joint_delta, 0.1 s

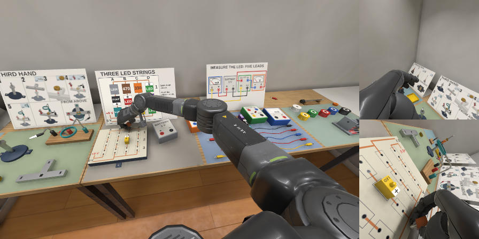R joints 81 13 -90 50 102 -40 -57, 661 -7 38, 33 -2 -94, 20 98 4, 4, tips -3 36 120, 24 49 119, 6 62 125, -10 43 56, -22 42 51. L joints 62 74 -11 134 48 -95 99, 433 370 440, 77 -23 -60, -50 -79 -35, 96, tips 15 12 123, 21 -106 124, 4 -106 125, -13 -107 122, -28 -104 102. Torso joints 265. Base. Head -25 40. Camera 98 -33 560, 65 -33 -68, -43 -90 3

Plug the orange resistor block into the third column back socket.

R488501495493498499491496t524546472i496491496m499473484r500500500l500499500 L508494494498498495497500 B500500500 E501500
